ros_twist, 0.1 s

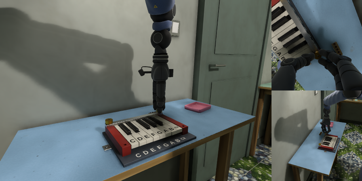R 333 -727 869, 0 0 -100, -43 -90 0, 10, tips 0 -17 175, 15 16 177, -15 15 177. Base. Camera 608 -241 1047, -33 -92 -20, -94 34 -1

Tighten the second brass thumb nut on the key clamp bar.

twist: {linear: {x: 0.000, y: 0.000, z: 0.000}, angular: {x: 0.00, y: 0.00, z: -1.89}}
gripper: {position: 0.000}
thumb: {thumb_x: 0.000, thumb_y: 0.000, thumb_z: 0.000}
index: {index_x: 0.000, index_y: 0.000, index_z: 0.000}
middle: {middle_x: 0.000, middle_y: 0.000, middle_z: 0.000}
cmd_vel: {linear: {x: 0.000, y: 0.000}, angular: {z: 0.00}}
